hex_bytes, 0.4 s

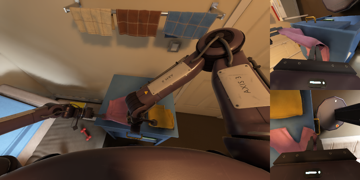R 8 578 153, 0 100 0, -15 0 -99, 9. L -233 628 236, 79 61 8, -60 73 31, 2. Base. Camera 704, 0 80 60, 100 0 0

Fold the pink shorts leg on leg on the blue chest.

81767E7637F780377FF567417B97DA7F284A6ADF59800800800
